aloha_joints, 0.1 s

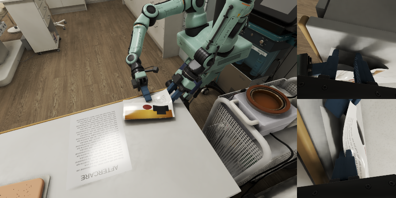R joints -9 82 36 60 31 30 -21, 419 316 796, -2 95 -31, 3 31 95, 2. L joints 34 13 2 136 -30 -21 -8, 326 340 800, 62 0 -78, 0 100 0, 34. Torso joints 283. Camera 553 759 1308, -20 -64 -74, -95 33 -3
[0.592, 0.235, 0.041, 2.372, -0.516, -0.363, -0.138, 0.37, -0.153, 1.438, 0.622, 1.047, 0.545, 0.522, -0.374, 0.02, 0.283]

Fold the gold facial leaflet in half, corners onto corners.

[0.717, 0.256, 0.162, 2.298, -0.816, -0.297, 0.031, 0.37, -0.163, 1.442, 0.605, 1.036, 0.541, 0.522, -0.360, 0.00, 0.283]
